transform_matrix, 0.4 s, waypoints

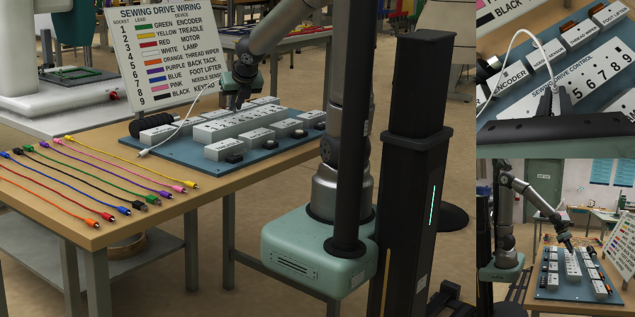R 461 -86 99, 51 -30 -80, -50 -86 0, 12. Base. Camera -643 1134 539, 63 -70 -34, -74 -67 1
matrix: 0.693 -0.504 0.515 0.461 -0.405 -0.864 -0.301 -0.086 0.596 0.000 -0.803 0.099; gripper: 0.012
base: 0.000 0.000 0.000

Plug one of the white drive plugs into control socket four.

matrix: 0.694 -0.504 0.514 0.462 -0.406 -0.864 -0.299 -0.085 0.595 -0.001 -0.804 0.094; gripper: 0.000
